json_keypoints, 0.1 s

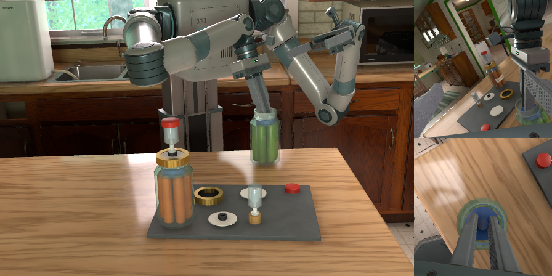R 474 -26 1072, 32 14 -94, 38 -92 0, 17. L 481 123 1244, 35 -93 -7, -90 -31 -31, 128. Base. Camera 1696 -822 1514, -85 42 -34, 45 89 -4
{"right": {"points": [435.2, -42.5, 1184.8, 466.7, -8.9, 1072.5, 480.8, -43.2, 1072.3]}, "left": {"points": [439.6, 235.2, 1253.0, 414.9, 100.1, 1221.2, 547.8, 146.0, 1267.7]}, "base": [0.0, 0.0, 0.000]}

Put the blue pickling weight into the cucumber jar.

{"right": {"points": [435.2, -42.8, 1184.0, 464.8, -4.6, 1071.7, 482.8, -48.1, 1071.5]}, "left": {"points": [439.7, 235.0, 1253.0, 415.0, 99.9, 1221.2, 547.8, 145.8, 1267.7]}, "base": [0.0, 0.1, 0.000]}
